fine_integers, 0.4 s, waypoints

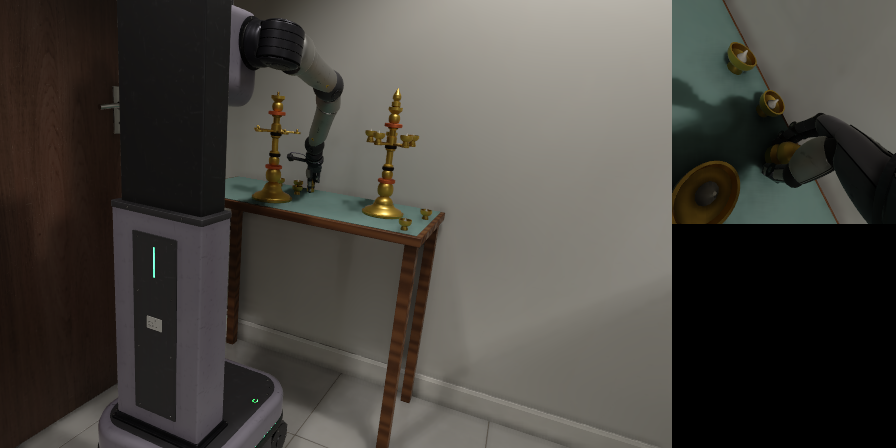R 621 -9 774, 0 -1 -100, 94 33 0, 22, tips 13 18 105, 20 52 105, 5 54 105, -8 34 52. Base. Camera -908 -721 1089, 90 35 -25, 38 -92 10
62076,-899,77440,18128,25584,-38,2240,1250,1808,10456,2022,5248,10525,537,5369,10516,-825,3393,5176,0,0,0

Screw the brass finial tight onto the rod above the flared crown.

62087,-915,77428,18129,25589,-38,740,1276,2820,10238,1963,4787,10410,533,4886,10315,-825,3395,4915,2,-13,0
